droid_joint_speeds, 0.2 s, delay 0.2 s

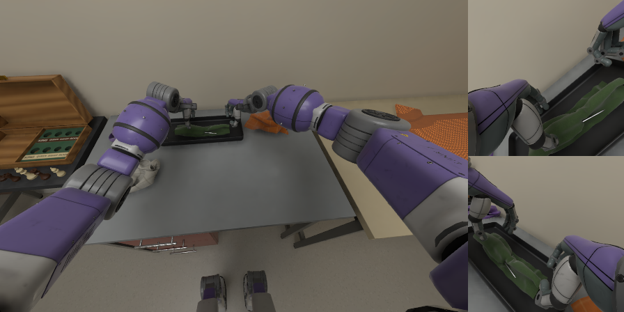R joints 87 22 -81 58 76 -31 19, 660 -30 872, -1 34 -94, 94 32 10, 14, tips 17 26 107, 17 68 108, 6 43 74, -10 40 66. L joints 68 15 -33 66 22 -64 18, 670 137 878, 3 0 -100, -99 11 -3, 51, tips 15 -14 124, 21 -79 125, 4 -79 125, -12 -80 121. Torso joints 465. Base. Head -5 55. Camera 142 -6 1342, 57 -5 -82, -9 -100 0

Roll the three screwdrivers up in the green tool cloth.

[0.05, 0.01, 0.10, -0.09, 0.30, -0.21, -0.85, 0.85, 0.000, 0.000, 0.000, 0.000, 0.000, 0.000, 0.000, 0.000, 0.000, 0.000, 0.000, 0.000, 0.08, 0.07, 0.02, -0.01, 0.27, -0.08, -0.33, 0.47, 0.000, 0.000, 0.000, 0.000, 0.000, 0.000, 0.000, 0.000, 0.000, 0.000, 0.000, 0.000, 0.000, 0.000, 0.000, 0.00, 0.00, 0.00]
